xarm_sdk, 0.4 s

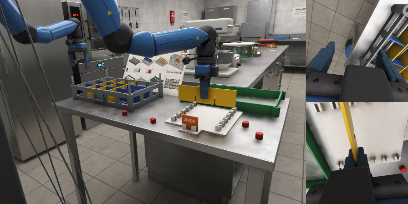R 379 -558 88, 0 -1 -100, -97 23 0, 8. L 599 199 172, 0 0 -100, 0 -100 0, 94. Base. Camera -433 -648 327, 89 34 -31, 34 -94 -5
right.set_servo_cartesian([379.5, -557.9, 87.7, -179.8, -0.6, -103.5])
right.set_gripper_position(69)
left.set_servo_cartesian([599.5, 198.9, 171.7, 180.0, 0.0, 0.0])
left.set_gripper_position(850)
base.move(0.0, 0.0, 0.0)

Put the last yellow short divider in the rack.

right.set_servo_cartesian([429.3, -478.6, 127.8, -179.9, -1.3, -85.3])
right.set_gripper_position(0)
left.set_servo_cartesian([599.7, 199.2, 171.5, 179.9, 0.0, 0.0])
base.move(0.1, 0.1, 0.0)
